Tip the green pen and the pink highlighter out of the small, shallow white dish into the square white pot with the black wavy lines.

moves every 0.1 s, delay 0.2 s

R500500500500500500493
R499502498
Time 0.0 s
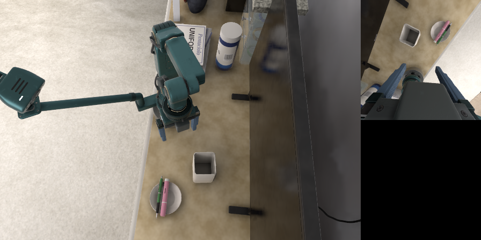C566 R496682320500600500406500465080

R498504495500501499485
R495509489501502498500
R491514483501503496493
R487519477502504494500
R484524473502505492492
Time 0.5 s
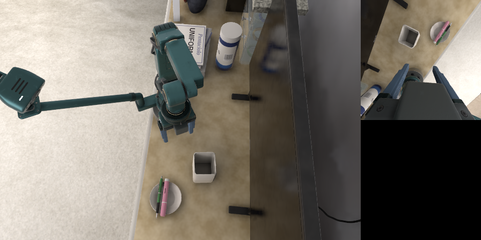C566 R496684318502600500406502466058

R482527471503507491500
R480529470503508489493
R478529471503510488500
R477530472503510488493
R477530474503510487500
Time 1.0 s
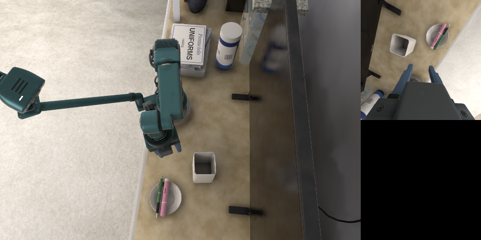C566 R489694308514599504405514474043

R477529475503510487492
R477528476502511487500
R477528477502511487493
R478528478501511486500
R478528479501511486500
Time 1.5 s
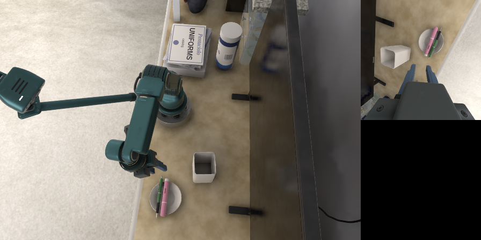C566 R480705297532595505406532488021

R478528480500511486500
R479528481499510486500
R480529482499509487500
R482528483498508488500
R485527485499507490500
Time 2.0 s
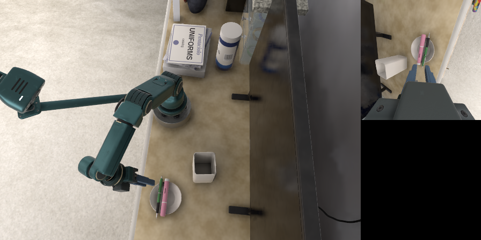C566 R472716289550587500413550501021

R489525488499506493500
R492520491499504495500
R496515494
R498509497
hold
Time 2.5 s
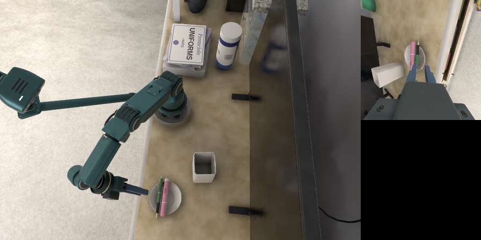C566 R467726284560580495420560507021

hold
hold
hold
R500503500
R501506499500500498500
R502510499500500496500
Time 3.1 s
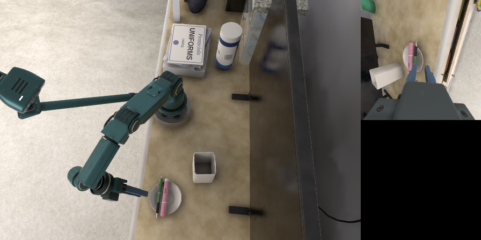C566 R467727284560580494421560508021

R503513499500500494500
R504514500500500493500
R505515500499500492500
R507515499499500491500
R508514499499500491500
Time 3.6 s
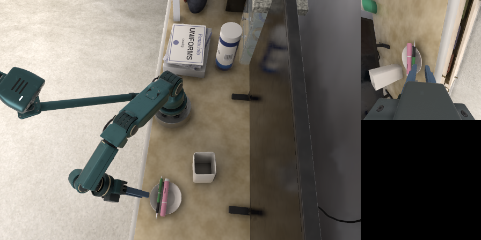C566 R468731284565576494425565507021

R509513499499500492500
R510512499499500493500
R510510499500500495500
R509508499500500496500
R508506499
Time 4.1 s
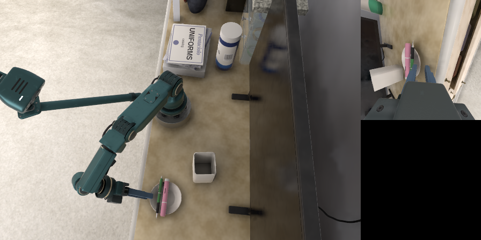C566 R471737283573568493432573506021

R506504500500500498494
R506504500
R505503500
hold
R503503500500500500485
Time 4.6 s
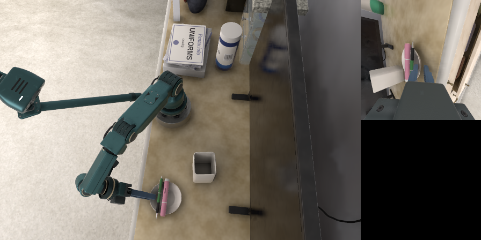C566 R473738283575566493434575506015

hold
R500502500
hold
hold
R501499499
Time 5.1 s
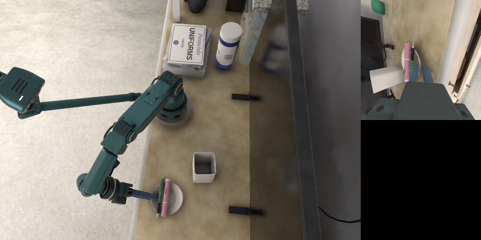C566 R474739283575565493435576506011

R502495499
R505489498500500500500
R508483497
R512478495
R515473494500501499500
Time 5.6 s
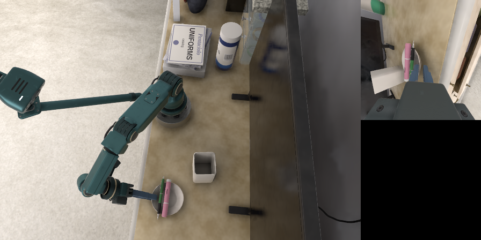C566 R475737283575566493434575506011

R519470493
R522467492
R525467492500501499500
R526467492
R528468493
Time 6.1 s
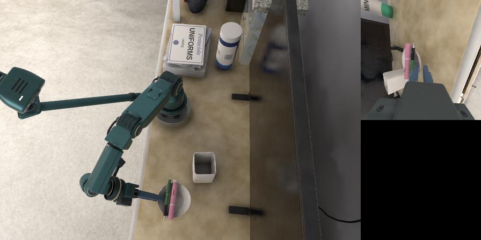C566 R482726280575566492435575507011

R530468493
R532471495500499499500
R533474496
R533480499500498499500
R532485500
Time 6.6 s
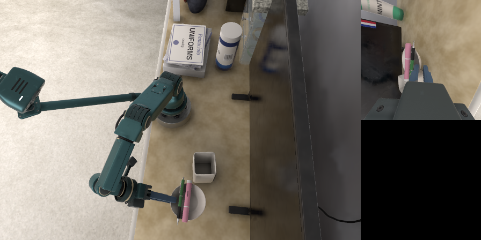C566 R493714277575565492435576507011

R528491501
R522494502500499499500
R515497502
R509498501
R505499501500500499500
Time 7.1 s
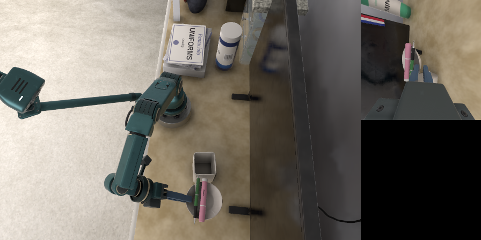C566 R504710277576565493435576506011

hold
R501500500
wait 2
R500499500497500500500
R500499501494499500500
R499498501490499501500
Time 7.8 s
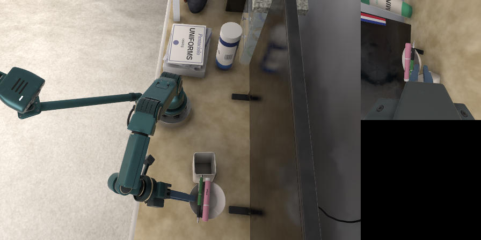C566 R506709278576565493436576506011

R499498502487499501500
R499497502485499501500
R500496502486499501500
R500496502488498501500
R500496502490499501500
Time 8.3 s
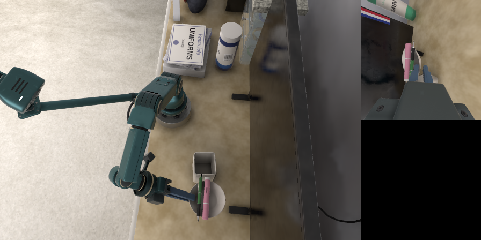C566 R506709278575564486435576496011

R500496502492499500500
R500496502493500500500
R500496501494500500500
R500497501494500500500
R500497501495500500500
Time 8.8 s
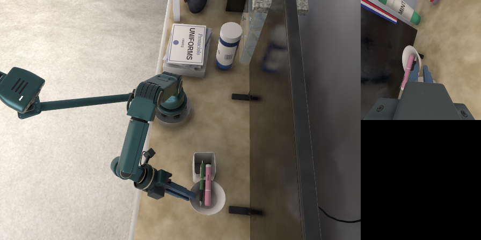C566 R506707279575563478434573484011

R500497501495500500500
R500497502494500500500
R500496502493500501500
R500496502492500501500
R500495502492499501500
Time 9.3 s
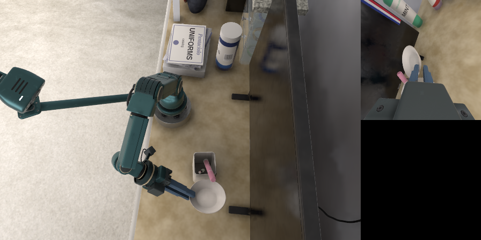C566 R506706279574561473434572479011

R500495503490500501500
R500493503487500501500
R500492504484500501500
R501491504482500501500
R501490504479499502500
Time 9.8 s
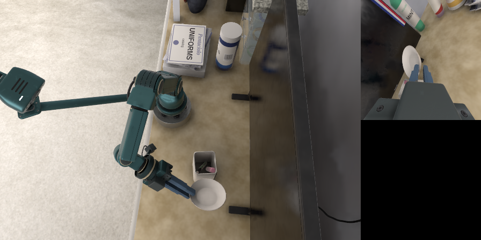C566 R506705280573558466432567470011

R500489504477500502500
R500488504475500502500
R500488504475500502500
R501490504477500502500
R501492505480500502500
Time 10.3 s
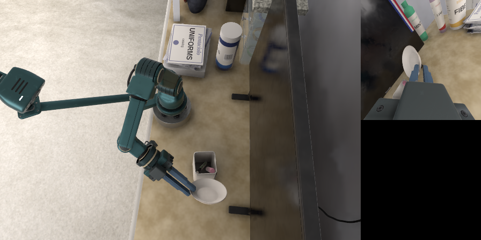C566 R506701282572548450431555453011

R500493505482500502500
R500494505484499502500
R500495504487499501500
R501497503490500501500
hold
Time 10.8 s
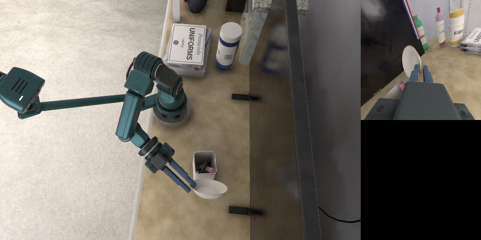C566 R506697283571535439430538440011

R500499501497500500500
hold
hold
hold
R498502499501500500500
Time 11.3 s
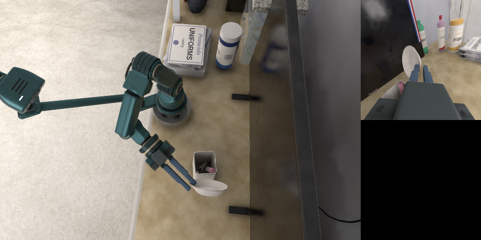C566 R506697284571530436429532437011

R495505497503500499500
R490511494507500499500
R485516492510500498500
R481521490514500498500
R479524490516500498500
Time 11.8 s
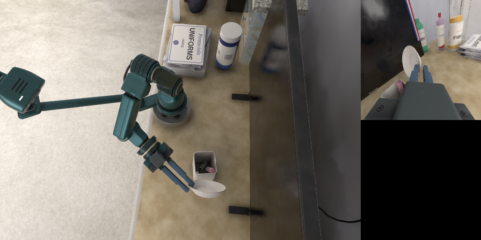C566 R504699283571532438430535438011

R478526491518500498500
R478527493518500498500
R478527494519500497500
R479527496519499497500
R480525497520499497500
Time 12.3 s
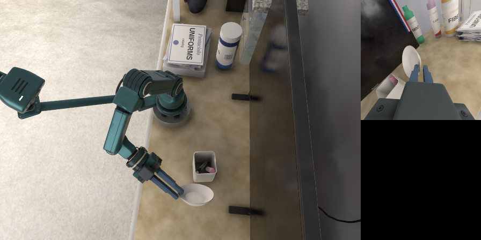C566 R496708280573543447432550447011

R481524499520499498500
R482523499520499498500
R483523501520500498500
R483522501520500498500
R484521502520501499500
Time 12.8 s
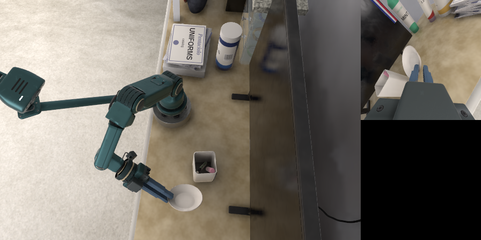C566 R489718279575553461434565461011

R484520503520501499500
R484519504520501499500
R484518505520501499500
R485518505520502500500
R485518505519502500500
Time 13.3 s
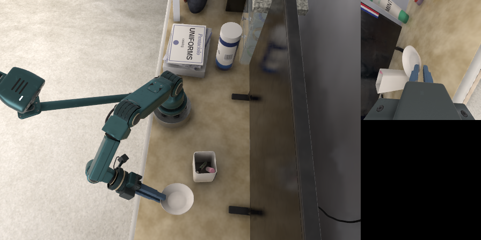C566 R482726280576560476436574480011

R486519505517503500500
R487519505515502500500
R488519505512502501500
R490517504509502501500
R492516504
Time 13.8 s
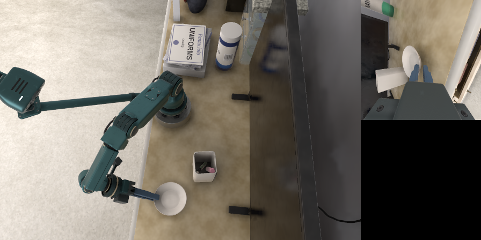C566 R477733282576564489435576500011

R495512502503501500500
R497508502
R498504501
hold
hold
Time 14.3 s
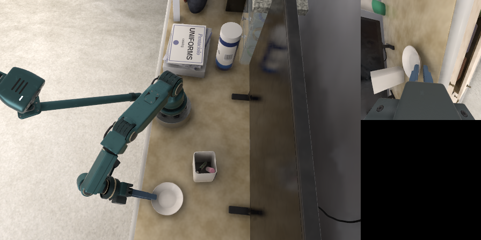C566 R474738283576565492435576506011

hold
R500502500501500501510
R500501500501500502505
R499501500
R498500500500500502505
R495498500500500502500
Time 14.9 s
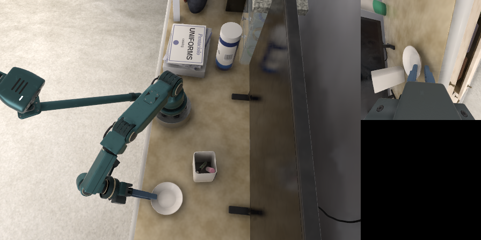C566 R474738283576565492436576506015

R492496501500500504500
R489493501501500506500
R489488501501500508500
R489484501501500510500
R489480501501500512505
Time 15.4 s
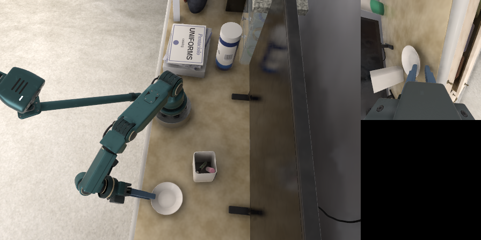C566 R472737283574567492433574507020

R490478501501500512500
R492476501501500512514
R497473504501499510500
R502471507501497508520
R509470512501495508500
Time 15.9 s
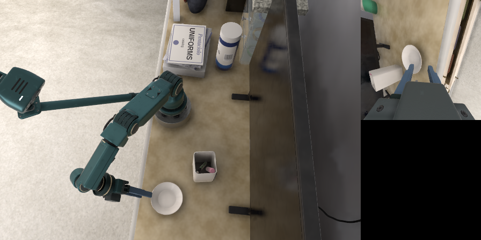C566 R468730284563578493423563508039

R513470514501494509521
R516472516501492511500
R517474516501492511500
R517476516501492511500
R516479515501493510500
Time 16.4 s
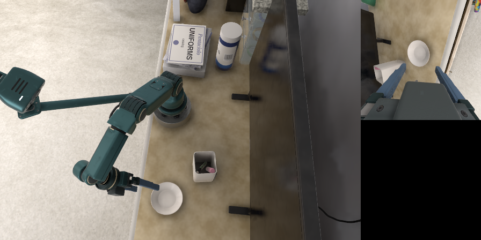C566 R472717288551586498414551503080

R512484511500494508500
R508490508500496505500
R505494504
R502497502500499501500
R501499501
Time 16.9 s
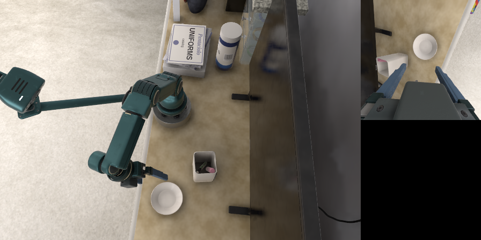C566 R477711293541591502409541496080

hold
hold
hold
hold
hold
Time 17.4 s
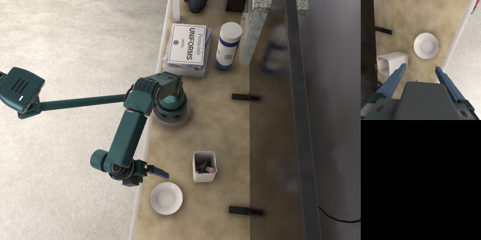C566 R477710293540592503409540495080

hold
hold
hold
hold
hold
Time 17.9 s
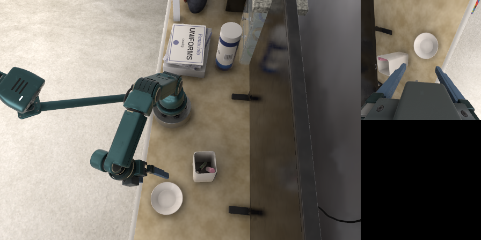C566 R477710293540592503409540495080

done
